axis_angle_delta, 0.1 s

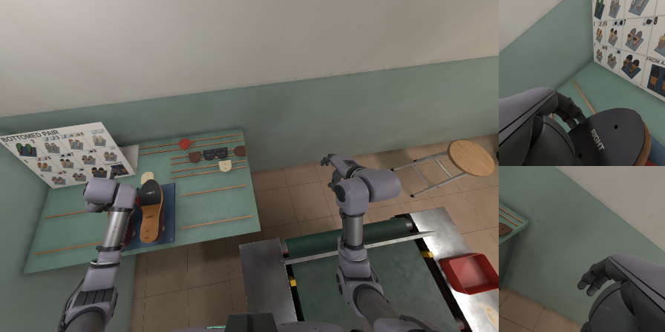R 430 -310 1057, 0 0 -100, 100 0 0, 71, tips 15 4 125, 24 89 125, 5 89 125, -11 40 66, -27 38 59. L 382 562 952, 1 1 -100, 6 -100 -1, 74, tips 14 -2 124, 24 -89 125, 5 -93 125, -12 -43 56, -28 -40 51. Base. Camera 218 -2 1652, 39 -2 -92, -4 -100 0

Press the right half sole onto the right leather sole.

right position: 0.0 0.0 0.0; thumb: 0.0 0.0 0.0; index: 0.0 0.0 0.0; middle: 0.0 0.0 0.0; ring: 0.0 0.0 0.0; little: 0.0 0.0 0.0
left position: 0.0 0.0 0.0; gripper: 5.9; thumb: 0.2 -2.1 0.0; index: -0.1 1.0 0.0; middle: 0.0 1.0 0.0; ring: 0.0 0.0 0.0; little: 0.0 0.0 0.0
base: 0.0 0.0 0.0
